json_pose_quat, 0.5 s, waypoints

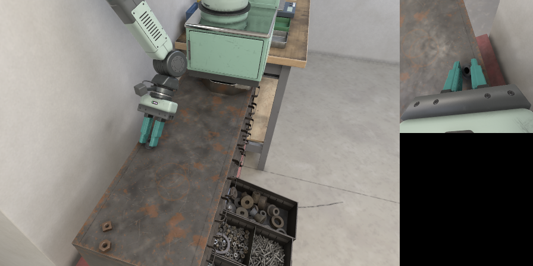R 399 -136 302, 66 -8 -74, -12 -99 0, 22. Camera 868 161 854, -68 -21 -70, -30 95 0
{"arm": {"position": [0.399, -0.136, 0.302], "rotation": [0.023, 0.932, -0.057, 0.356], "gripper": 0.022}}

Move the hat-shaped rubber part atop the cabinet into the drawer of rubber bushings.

{"arm": {"position": [0.406, -0.094, 0.354], "rotation": [0.023, 0.932, -0.056, 0.357], "gripper": 0.016}}
